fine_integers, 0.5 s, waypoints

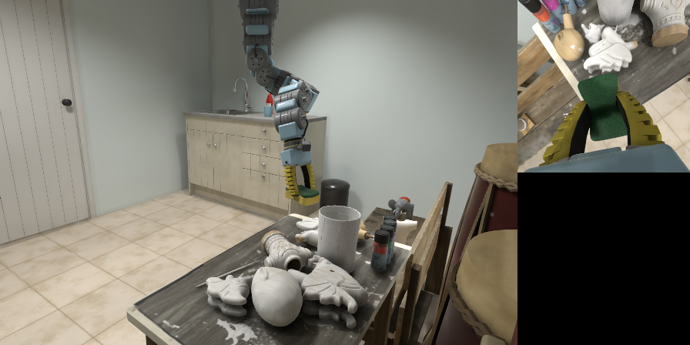R 276 -450 846, 20 -28 -94, -82 -57 0, 42. Base. Camera 188 -1357 1150, -5 96 -26, 100 5 2
27637,-45006,84636,26142,-13637,4645,4167,0,0,0

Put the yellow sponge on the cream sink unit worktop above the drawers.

36821,-45494,90798,24713,-15703,4323,3854,1,3,1
